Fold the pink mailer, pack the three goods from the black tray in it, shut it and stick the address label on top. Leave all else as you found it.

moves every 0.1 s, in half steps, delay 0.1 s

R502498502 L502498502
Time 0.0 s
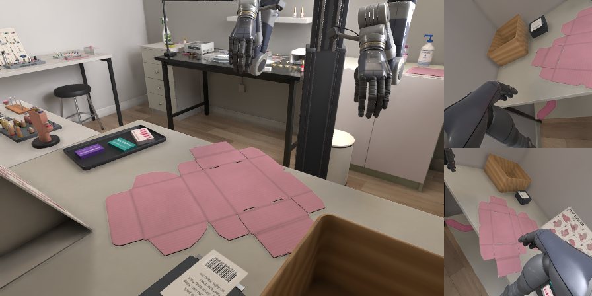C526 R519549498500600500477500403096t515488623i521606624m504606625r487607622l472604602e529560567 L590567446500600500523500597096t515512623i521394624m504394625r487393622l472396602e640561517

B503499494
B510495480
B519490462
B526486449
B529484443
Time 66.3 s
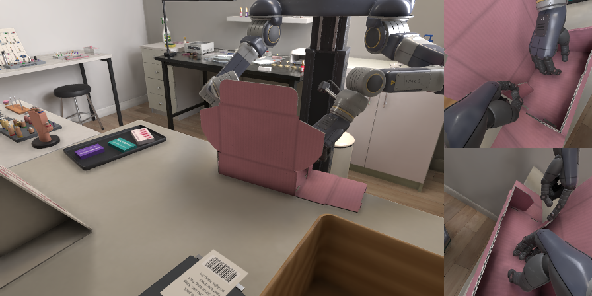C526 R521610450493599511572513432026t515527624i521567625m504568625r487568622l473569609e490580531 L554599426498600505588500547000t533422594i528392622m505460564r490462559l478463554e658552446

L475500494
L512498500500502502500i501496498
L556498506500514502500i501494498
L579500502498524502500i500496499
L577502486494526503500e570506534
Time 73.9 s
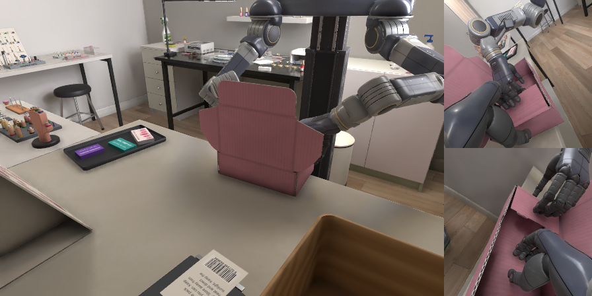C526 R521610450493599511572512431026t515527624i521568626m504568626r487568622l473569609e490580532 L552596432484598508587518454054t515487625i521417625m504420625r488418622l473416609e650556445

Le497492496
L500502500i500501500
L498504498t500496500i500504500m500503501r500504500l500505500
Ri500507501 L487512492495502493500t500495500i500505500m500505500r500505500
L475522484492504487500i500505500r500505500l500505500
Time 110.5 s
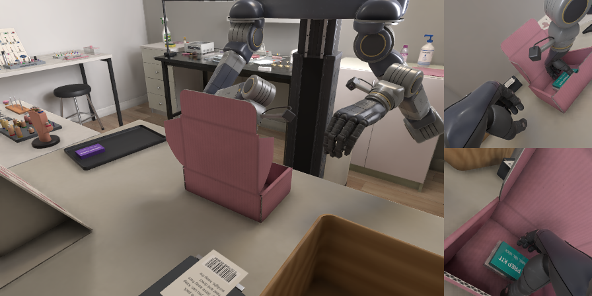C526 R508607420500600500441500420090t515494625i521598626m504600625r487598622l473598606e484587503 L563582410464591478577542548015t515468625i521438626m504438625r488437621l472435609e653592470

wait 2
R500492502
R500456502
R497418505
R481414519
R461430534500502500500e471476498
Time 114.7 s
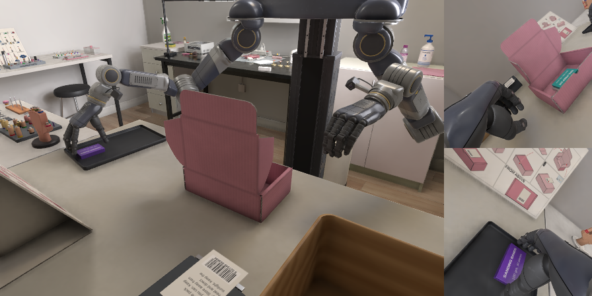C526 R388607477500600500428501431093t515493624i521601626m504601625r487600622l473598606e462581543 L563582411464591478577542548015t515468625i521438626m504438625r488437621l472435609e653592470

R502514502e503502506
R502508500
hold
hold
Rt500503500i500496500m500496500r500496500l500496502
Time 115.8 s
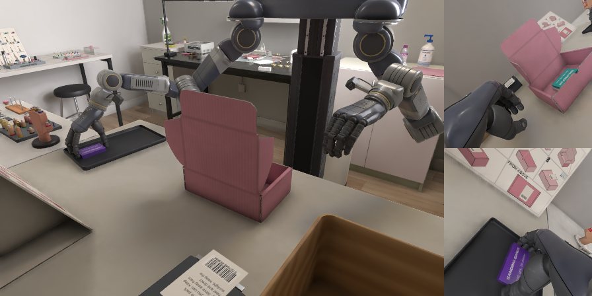C526 R388611477500600500428500431080t515498625i521593626m504593625r488593622l473592608e463581543 L563582411464591478577542548015t515468625i521438626m504438625r488437621l472435609e653592470

Rt500498500i500496500m500501500r500495500l500495500
Ri500496500m500501500r500501500l500496500
Rt500504501i499500500m500499500r500501500l500505500
Rt500512501i500499500m500497500r500499500
Rt500516501i500497500m500496500r500499500
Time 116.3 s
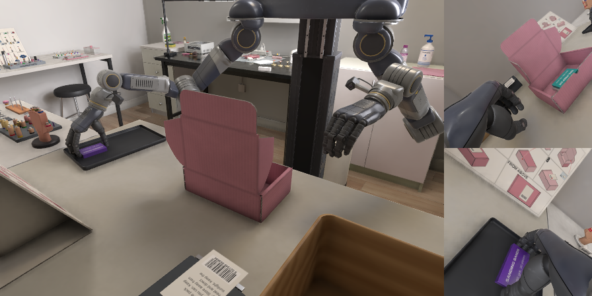C526 R388611477500600500428500431079t515497624i521590625m504592625r487591622l473583610e463581543 L563582411464591478577542548015t515468625i521438626m504438625r488437621l472435609e653592470

Rt500513501i500495501
Rt500511501i500494501m500496500r500498500
hold
Rt499510500
Ri500494500
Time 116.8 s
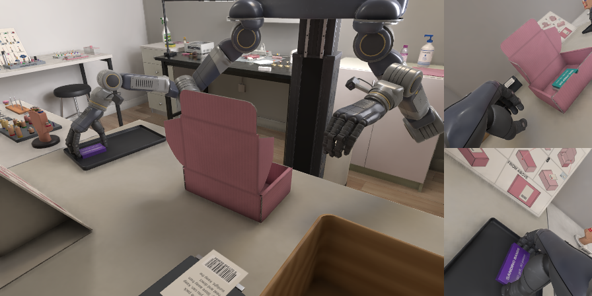C526 R388611477500600500428500431075t515501625i521591626m504591625r487591622l473588609e463581543 L563582411464591478577542548015t515468625i521438626m504438625r488437621l472435609e653592470

R500492502
R502456502
R512420498500496502500
R547432489500484502500
R583464477500472500500
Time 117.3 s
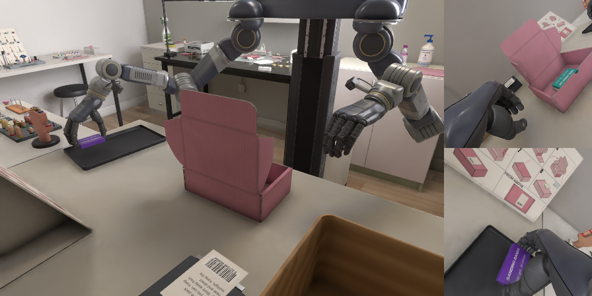C526 R390600476499600500430500429075t515500624i521590626m504591625r487591622l473588609e461579543 L563582411464591478577542548015t515468625i521438626m504438625r488437621l472435609e653592470

R599480473500466498500e518520509
R601482472500466498500e516518510
R601484472500466498500e515518504
R601482472500466500500e514514498
R603482472500464500500e511512494
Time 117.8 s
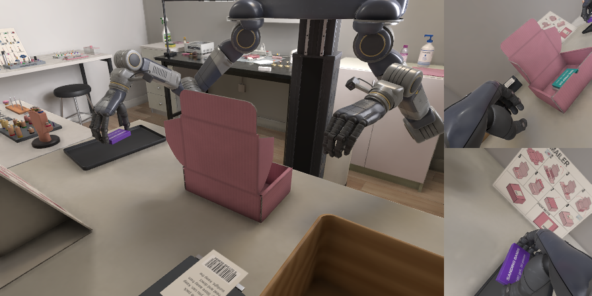C526 R417594469499600500455500411075t515500624i521590626m504591625r487591622l473588609e465584545 L563582411464591478577542548015t515468625i521438626m504438625r488437621l472435609e653592470

R603482472500464498500e507508491
R601482472500466498500
R599482473500466500500
R599482473500466498500
R599482473500466498500
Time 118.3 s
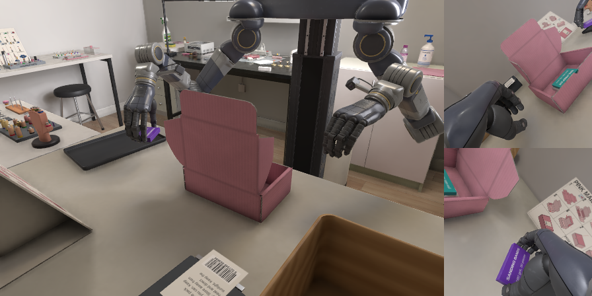C526 R445589461499600500487500401075t515500624i521590626m504591625r487591622l473588609e468586543 L563582411464591478577542548015t515468625i521438626m504438625r488437621l472435609e653592470

R592486470500466500500
R584490465500464500500e489488471
R575494460500464498500e487484468
R566496457500464498500
R562498456500464500500
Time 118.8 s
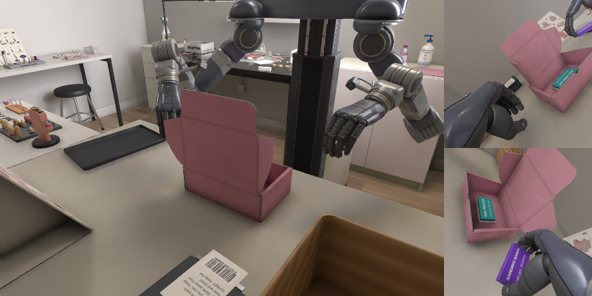C526 R468587451500600500521500402075t515500624i521590626m504591625r487591622l473588609e466585535 L563582410464591478577542548015t515468625i521438626m504438625r488437621l472435609e653592470

R560498456500464500500
R560500456500464498500
R562500456500464498500
R562498458500466500500
R562498458498466500500
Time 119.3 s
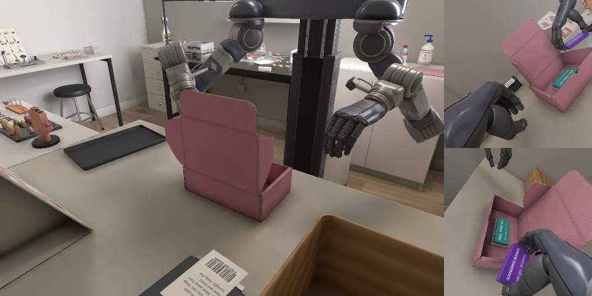C526 R485587438500600501554501416075t515500624i521590626m504591625r487591622l473588609e465580522 L563582410464591478577542548015t515468625i521438626m504438625r488437621l472435609e653592470

R562500456498464500500e502474447
R562502454500464500500
R565512451500470500500
R567526449498476498500
R547554464498486498500
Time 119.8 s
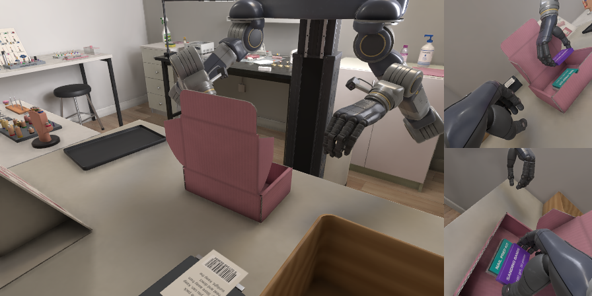C526 R503589425500600501577501437075t515500624i521590626m504591625r487591622l473588609e467574506 L563582410464591478577542548015t515468625i521438626m504438625r488437621l472435609e653592470

R522576484500494500500
R506558497
R500528502498500500500
R499516504
R500514502
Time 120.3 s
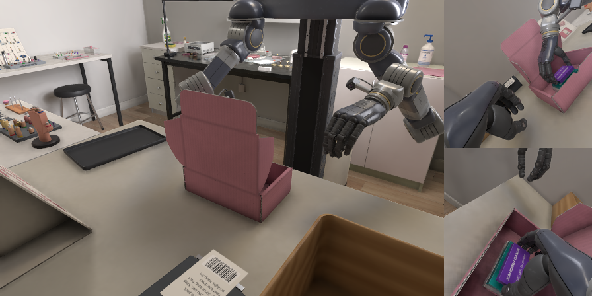C526 R508602421500600500580500441075t515500624i521590626m504591625r487591622l473588609e472578504 L563582410464591478577542548015t515468625i521438626m504438625r488437621l472435609e653592470

R500508502
hold
Rt501511501
hold
Rt501508501i500496500m500497500
Rt500503500i500499500m500499500r500499500
Rt500499500i500501500m500501500r500501500l500501500
Rt499498500i500502500m500502500r500503500l500502499
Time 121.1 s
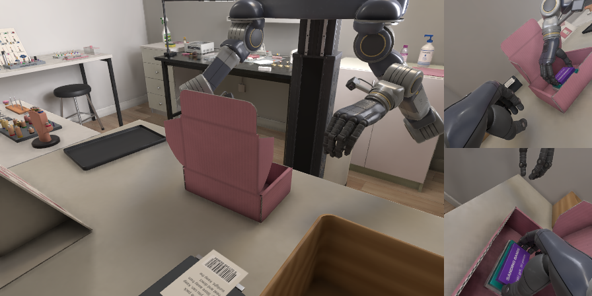C526 R508604421500600500580500440076t515499624i521591625m504591625r487590622l473588609e473579505 L563582410464591478577542548015t515468625i521438626m504438625r488437621l472435609e653592470

Rt500497500i500503500m500504500r500504500l500503499
Rt500496500i500504500m500505500r500505500l500504499
Rt500494500i500507500m500511500r500508500l499510496
Rt500497500i500507500m500511500r500507500l499510496
Rm500510500l499508497
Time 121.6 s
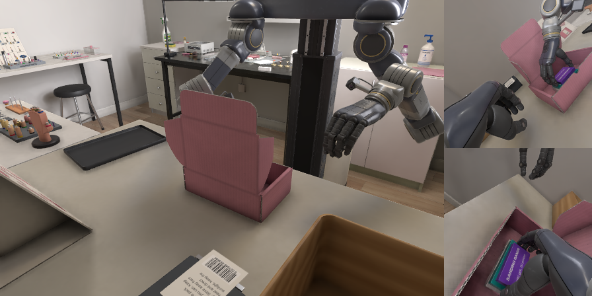C526 R508604421500600500580500440090t515493624i521598626m504598625r487598622l473595607e473579505 L563582410464591478577542548015t515468625i521438626m504438625r488437621l472435609e653592470

Rm500503500l500504498
Rm500498500
hold
R500494502m500497500
R501468504e489482494
R505442507
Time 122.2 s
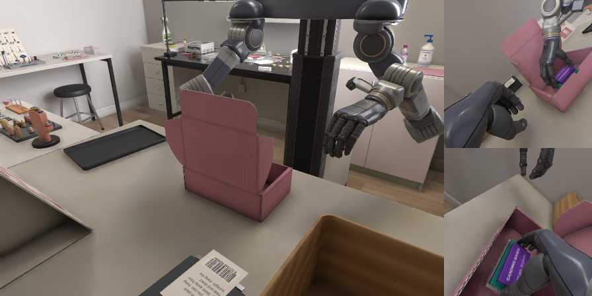C526 R508604421500600500580500440093t515493624i521601625m504601625r487601622l473599605e473579505 L563582410464591478577542548015t515468625i521438626m504438625r488437621l472435609e653592470

R513434520
R517442532500502498500 L495500505500498500500
R499460531505512491500 L459504523505490493500
R476478526509524482500 L424506542508482489500
R465490524509528478500 L412506546508480489500e435500407
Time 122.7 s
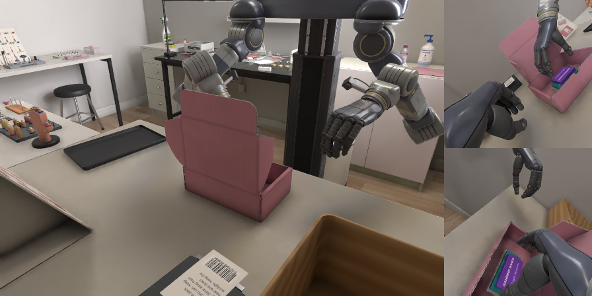C526 R510589426502600501578499437093t515493624i521601625m504601625r487601622l473599605e470575504 L560582412467592478576540551015t515468625i521438626m504438625r488437621l472435609e651592467

R465492522509526480500 L418504543507480491500e424492402
R469490521509524482500 L423504540507480491500e407488407
R471490521509524482500 L423504540509480491500e390482416
R469490523509526482500 L422510542507482493500e389482436
R465490526509528480500 L424532542503488495500e410494469
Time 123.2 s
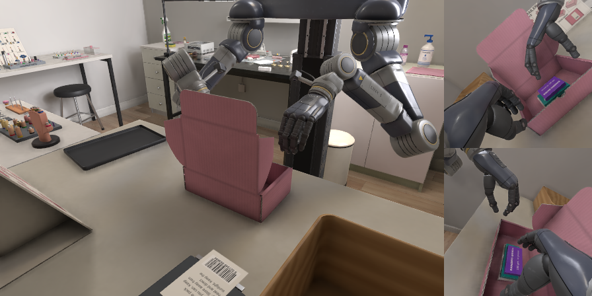C526 R501586432522597507559493419093t515493624i521601625m504601625r487601622l473599605e469580513 L537584423480596481568527568015t515468625i521438626m504438625r488437621l472435609e627590442

R464490526509528478500 L437546536502494498500e443506497
R465488526511528478500 L467542521e479510511
R465488526511530480500 L491534507500500500500e507512517
R467490525511530480500 L502530502
R465490526509528480500 L502524502
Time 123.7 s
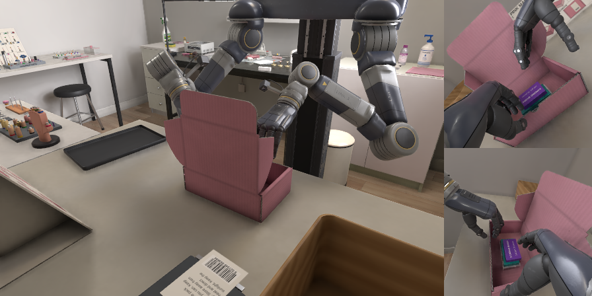C526 R493584438541591507535491407093t515493624i521601625m504601625r487601622l473599605e469584521 L524594430484597482564524573015t515468625i521438626m504438625r488437621l472435609e615591440

R465490526509528478500 L502514502
R465490526511530478500
R466490528511530478500e502508528
R466490528511528480500
R466490528511528480500
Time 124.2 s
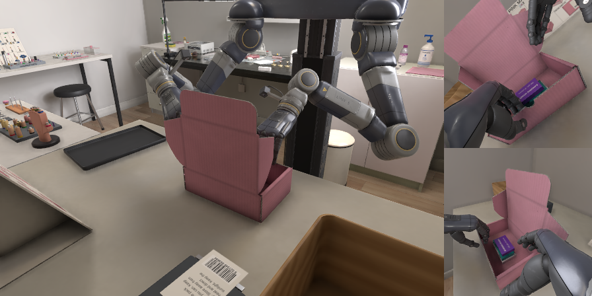C526 R483580445562578500503497400093t515493624i521601625m504601625r487601622l473599605e471588529 L524598430484597482564524573015t515468625i521438626m504438625r488437621l472435609e617593442

R457488523509526482500
R431484511504514489500
R408482492
R410486465500500500500
R424490441
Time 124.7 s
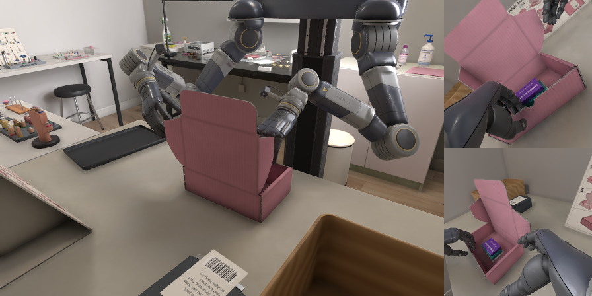C526 R466577449571570493486505401093t515493624i521601625m504601625r487601622l473599605e467585531 L524598430484597482564524573015t515468625i521438626m504438625r488437621l472435609e617593442

R439496422
R453500408e474432433
R476508398
R505516398
R541524409
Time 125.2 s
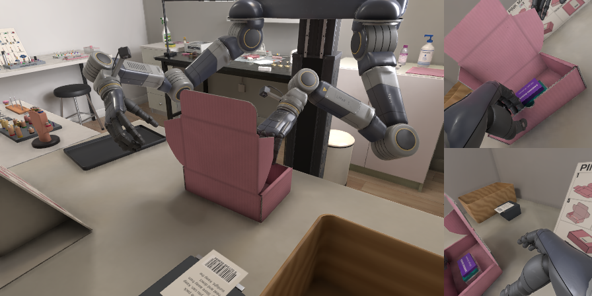C526 R450576427572570493486505401093t515493624i521601625m504601625r487601622l473599605e459567514 L524598430484597482564524573015t515468625i521438626m504438625r488437621l472435609e617593442

R556524431
R537516464
R513504492 L500498502
hold
hold
